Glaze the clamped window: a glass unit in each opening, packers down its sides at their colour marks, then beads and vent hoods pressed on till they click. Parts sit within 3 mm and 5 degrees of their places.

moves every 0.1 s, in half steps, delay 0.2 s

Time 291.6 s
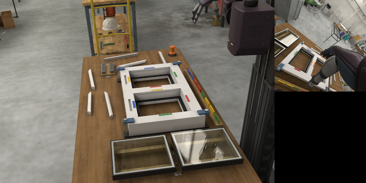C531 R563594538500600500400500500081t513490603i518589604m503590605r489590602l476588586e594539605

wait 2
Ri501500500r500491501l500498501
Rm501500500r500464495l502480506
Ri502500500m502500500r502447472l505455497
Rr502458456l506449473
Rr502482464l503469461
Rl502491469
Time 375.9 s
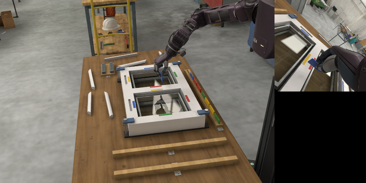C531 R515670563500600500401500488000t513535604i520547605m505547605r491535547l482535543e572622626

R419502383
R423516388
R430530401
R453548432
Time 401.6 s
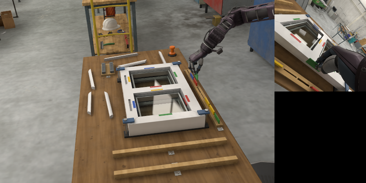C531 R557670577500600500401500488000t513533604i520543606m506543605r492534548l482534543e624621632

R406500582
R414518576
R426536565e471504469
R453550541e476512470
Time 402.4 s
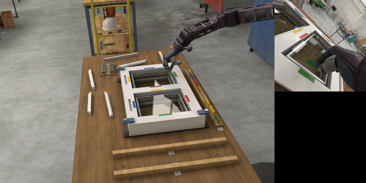C531 R532680600500600500401500488000t513533604i520543606m506543605r492534548l482534543e617621624

hold
hold
R511502497500500494500
R520506499499500489500
R524510500501502487500
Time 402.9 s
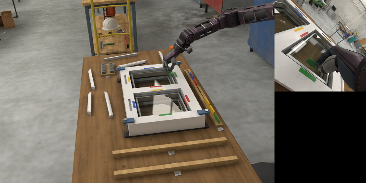C531 R532681600500600500401500488000t513533604i520543606m506543605r492534548l482534543e617621624

R521510500501502490500
R514510499
R507510498
R501512499
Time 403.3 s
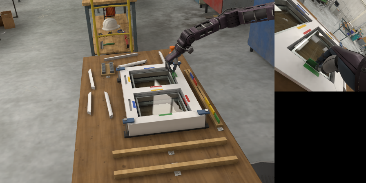C531 R536683600508600500401507489000t513533604i520543606m506543605r492534548l482534543e617622625

R501510499
R504508498499500504500
R505504497499500510500
R507504498499500513500
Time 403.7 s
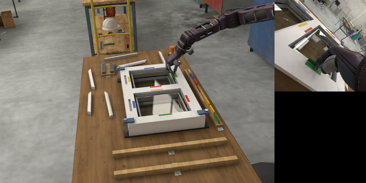C531 R536685600507600500401507489000t512533604i520543606m506543605r492534548l482534543e618623625

R507504498499500510500
R501504499500500497500
R497506497502500486500
R494504498502500480500
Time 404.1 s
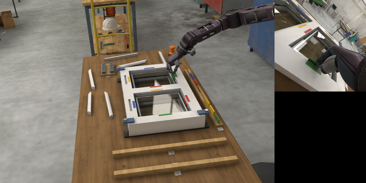C531 R537685600502600499401501489000t512533604i520543606m506544605r492534548l482534543e620623626

R494504498503500481500
R494504498503500481500
R494504498503500481500
R493504496503500481500
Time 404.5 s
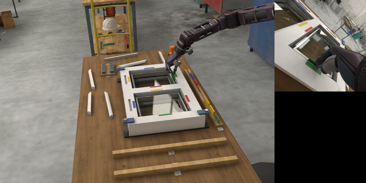C531 R536685600513599500401513489000t512533604i520543606m506544605r492534548l482534543e615622621

R496502496502500483500
R498502496
hold
hold
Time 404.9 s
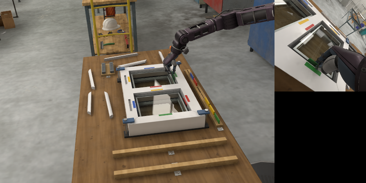C531 R535685600525597501404525490000t512533604i520543606m506544605r492534548l482534543e610621615

R510498501t503515494i498491496m499493497r500501499l500501500
R518498500501500499500t502513495i498492497m499494497
R520496502502500489500t502511496i498493497m499495498
R517496499501500477500t501508497i498495498m500496498r500501500
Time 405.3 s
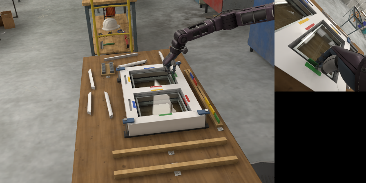C531 R536685600525597502404525490000t513532604i520543606m505544605r492535547l482535543e611621617

R514498499502500480500t500502499i499497499m500497499r499500500
R518500497t500498500i500499499m500499499r500499500
R520502499500496497500t500495501i500500499m500500499
R520504502500492497500t500497501i499497499m500497499
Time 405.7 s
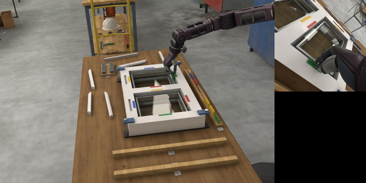C531 R537685600535594502407535490001t513533604i521547607m506548607r491536547l482535543e609620614

R518508500501490499500t500496500i499497498m499497498
R517510499501490499500t500494500i499501498m499501498r500500501l500499501
R518510500500488497500t500490500i498508497m499507497r500500503
R516508503500488497500t500496500i498502497m499502497r500499503l501499505
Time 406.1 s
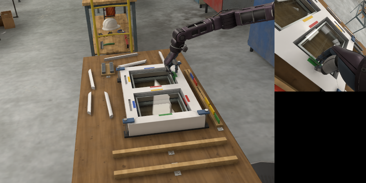C531 R539685601534594504407534485012t513529604i522554607m506553607r492535547l482535543e610620616

R510506504501490499500t500492500i498506497m499507497r500499505l501499504
R504506501501492499500i498503498m500505498
Rl500500501
Rm500500501r500500502l500500501
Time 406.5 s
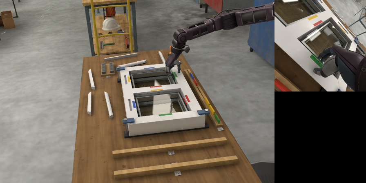C531 R541686601535593507409535479030t513520604i520564604m505562604r492533552l482533547e610621615

Ri500500501m500498502l500500501
Rr500500502l500500501
Ri501499502m500499502l500500501
R501500499m501499501l500500501
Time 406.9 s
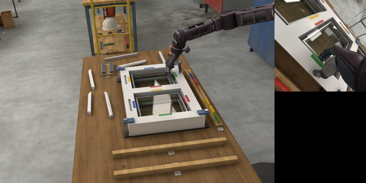C531 R540686601535593507409536478034t513517604i519564604m505563605r492533555l482533549e610621615

R501500499i501499501
R500500497500498500500i501499501
R500500497
R498500496
R498500496
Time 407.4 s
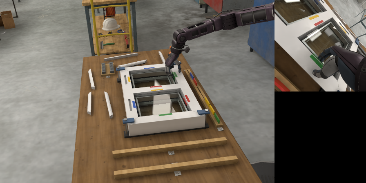C531 R540686602535593507409535477032t513517604i520562605m506562606r492533555l482533550e609621615

R496500496
R493498496m499501500
R493488496500500506500i501502500
R494470498498500514500i501503500e512482532
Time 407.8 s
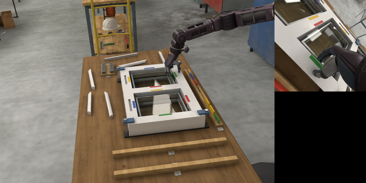C531 R539686601535593507409536477032t513517604i520561606m505562606r492533555l482533550e608621613

R504454504496502529500i500501500e541480571
R519448509490502545500
R548454521489504549500t500505500i499494500m500494500
R580468536491508537500
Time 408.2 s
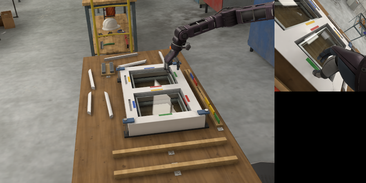C531 R538679602518598505404518477033t513517604i520563606m505562606r492533555l482533550e616618625

R603486546496512520500t500505500i500494500m500494500
R611504550499514507500t500501500i500498500m500498500
R593530543499512501500t500506499i500496499m500497499r500501499l500500499
R566562531499508499500t500501499i500498499r500501500l501500500
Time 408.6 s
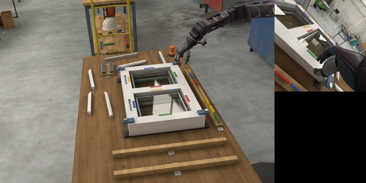C531 R558676612499600500401499485021t513522604i520556606m505556606r492533555l482533550e638617643

R534576516t500505499i500496499m500497499r500500499l501500499
R513570506501502499500t500499500i500501500m500501500r500500501l500500501
R503546500t500499501
Ri500502501
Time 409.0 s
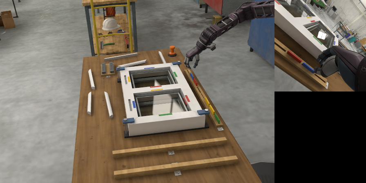C531 R565690616500600500401500487016t513525604i520554605m505554605r492534555l482533550e645621645

hold
hold
hold
R500514497
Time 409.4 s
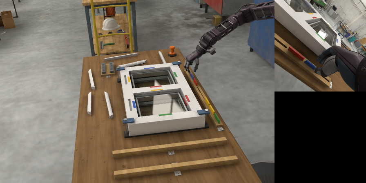C531 R565691616500600500401500488019t513524605i520555606m505555605r492534556l482533550e645622644

R501530496
R501534496500498500500
R501524499e496504496
R501514499
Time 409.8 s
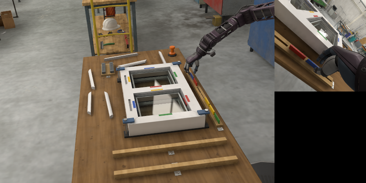C531 R565696615500600500401500487019t513524605i520555606m505555605r492534556l482533550e644624643

hold
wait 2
Rt500505500i500494500m500496500
hold
Rt500505500i500494500m500496500
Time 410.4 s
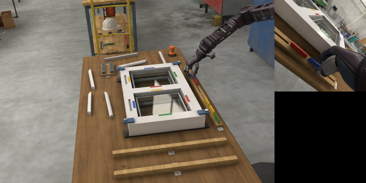C531 R565697615500600500401500487018t513524605i520555606m505555605r492534556l482533550e643624642

Rt500505500i500494500m500496500
Rt500505500i500494500m500496500
Rt500505500i500494499m500495500
Rt500502500i500497499m500495500
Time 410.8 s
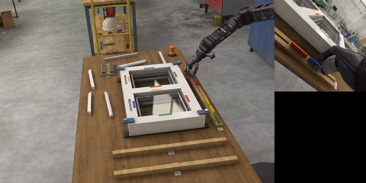C531 R565697615500600500401500487005t513530605i520547606m505550605r492534556l482533550e643624642

Rt500500499m500495500
Rt500504499i499497499m501500500
Rt500511497i498494498m500498498r500500499l500500499
Rt501518494i497491497m500495497r500500497l501500498
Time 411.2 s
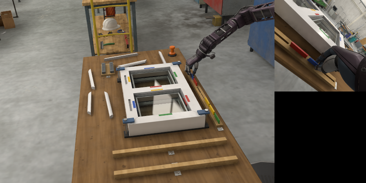C531 R565697615500600500401500487002t513531605i521545606m505545606r492534556l482533550e643624642

Rt502520492i497489496m499492496
Ri497488495r500500498l501500498
Rr500500498l500500498
Rr500500498l500500498
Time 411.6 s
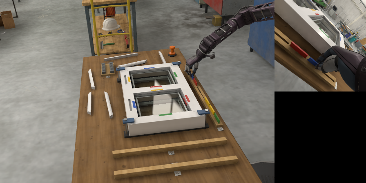C531 R565697615500600500401500487000t513534605i520545606m505545605r492534553l483533548e643624642

Rr500500498l500500498
hold
R501496499r500500498l500500498
R501480499
R501462499r500500498l500501498
R501444499
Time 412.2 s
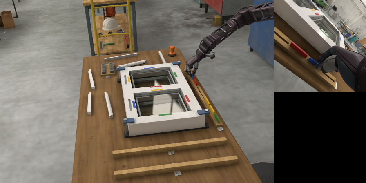C531 R565697615500600500401500487000t513533605i520545606m505545605r492534550l482533545e644624643

R503430497
R500414497r499501499l500501499
R500406497
R501418499
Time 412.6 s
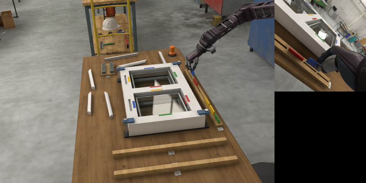C531 R565683615500600500401500487000t513533605i520545606m505545605r492534548l482534543e646618646

R503440497
R501468499m500492495r500501499
R500486497
hold
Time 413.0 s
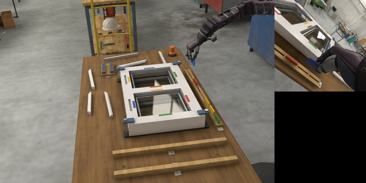C531 R565671615500600500401500487000t513533605i520545606m505545605r491535547l482535543e647613648

hold
hold
B504495506
B510487516
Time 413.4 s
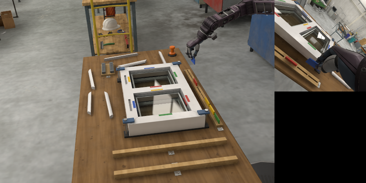C531 R565670615500600500401500487000t513533605i520544606m506545605r491536547l482535543e647613648

B519478528
B526470538
B533462547
B539456556
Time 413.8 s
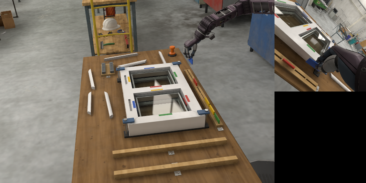C531 R555670615500600500402500480000t513533605i520544606m506545605r491536547l482535543e634613653

B543452561
B546449566
B547448567
B547449566
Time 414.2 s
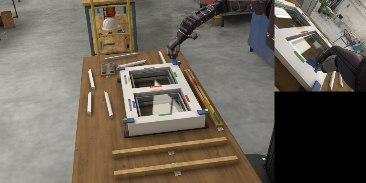C531 R532670614500600500406500466000t513533605i520544606m506545605r491536547l482535543e600613664

B545450564
B541454559
B536459553
B530466544
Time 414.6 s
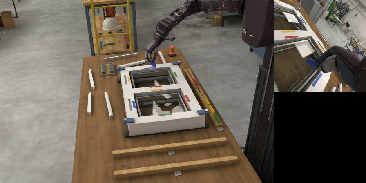C531 R502671607500600500414500449000t513533605i520544606m506545605r491536547l482535543e561613669

B522474533
B515482522
B507491511
Rt503518492i498490496m498491495r500501500
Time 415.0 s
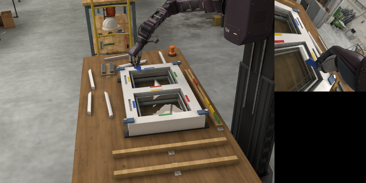C531 R485671600500600500420500439000t513533605i520544606m506545605r491536547l482535543e540613668

hold
hold
Rm500492496
hold
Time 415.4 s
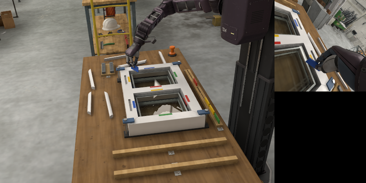C531 R484670599500600500421500439000t513533605i521544606m504545605r492536547l482535543e539613668

hold
hold
hold
R513498506500484500500
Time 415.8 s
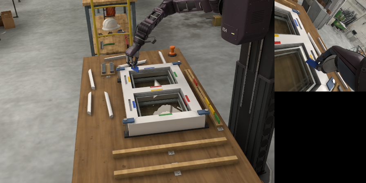C531 R484671599500600500421500439000t513533604i521544606m504545605r492536547l482535543e539613668

R526498515500466500500
R538498526500448500500
R546500530500440500500
R547498531500436500500
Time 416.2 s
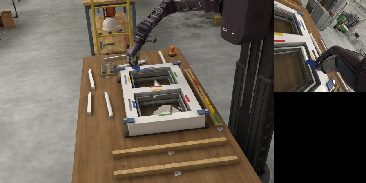C531 R487670601500600500431500428000t513533604i521544606m504545605r492536547l482535543e541611672

R547498531500434500500
R546498530500434500500
R546502530500436500500
R544520529500438500500
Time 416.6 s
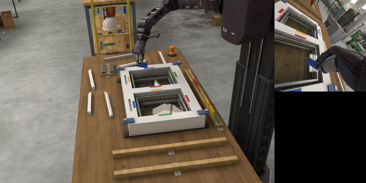C531 R496670608500600500468500405000t513533604i521544606m504545605r492536547l482535543e546609677

R540538527500442500500
R527548518501462499500
R513546506501482499500
R504530498
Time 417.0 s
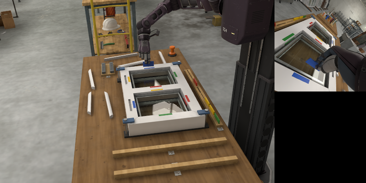C531 R504675614500600500508500400000t513533604i521544606m504545605r492536547l482535543e547611677

R501514499
hold
hold
Rt504518493i496489496
